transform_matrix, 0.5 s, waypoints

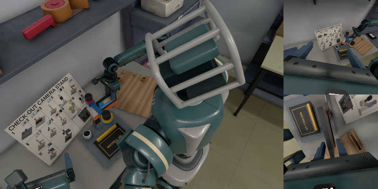R 460 -9 199, 3 19 -98, 99 -12 1, 36. L 209 432 538, 80 -34 -50, -46 -88 -14, 110. Base. Camera -97 400 1039, 39 -49 -78, -79 -62 -1
right matrix: 0.118 0.993 0.031 0.460 0.975 -0.121 0.186 -0.009 0.189 0.008 -0.982 0.199; gripper: 0.036
left matrix: 0.391 -0.455 0.800 0.209 -0.337 -0.879 -0.336 0.432 0.856 -0.139 -0.497 0.538; gripper: 0.110
base: 0.000 0.000 0.000

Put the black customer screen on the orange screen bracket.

right matrix: 0.117 0.993 0.032 0.459 0.975 -0.121 0.188 -0.016 0.190 0.009 -0.982 0.234; gripper: 0.058
left matrix: 0.391 -0.455 0.800 0.209 -0.338 -0.879 -0.336 0.432 0.856 -0.139 -0.498 0.537
